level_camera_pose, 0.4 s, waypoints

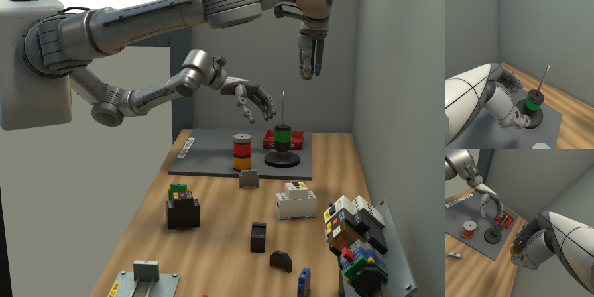R 209 343 1623, 0 100 1, 13 -1 99, 20, tips 15 31 134, 26 67 136, 7 68 135, -11 62 132. L 109 510 1821, 48 73 -48, -71 1 -70, 64, tips 12 -11 134, 25 -90 135, 7 -91 135, -12 -91 132. Base. Camera 656, 0 32 95, 100 1 0
R552586656500600501513499599020t500500500i500500500m500500500r500500500 L527628705548573452429501430064t500500500i500500500m500500500r500500500 B500500500

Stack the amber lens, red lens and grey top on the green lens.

R552586656500600501513499599005t501513496i499491497m500497499 L504641694544572447423500436064r500501500
